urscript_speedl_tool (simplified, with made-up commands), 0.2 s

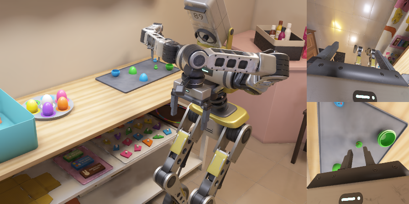R 54 809 2154, 0 100 0, 99 0 -15, 32. L 139 554 957, 0 100 0, -72 0 69, 110. Base. Camera 882, 2 46 89, 100 -5 0

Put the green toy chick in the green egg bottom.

right: speedl(in_tool([0.003, 0.002, 0.003, 0.00, 0.00, 0.00]), a=5)
right: rq_move(180)
left: speedl(in_tool([0.000, 0.000, 0.000, 0.00, 0.00, 0.00]), a=5)
left: rq_move(0)
set_base([0.000, 0.000, 0.00])
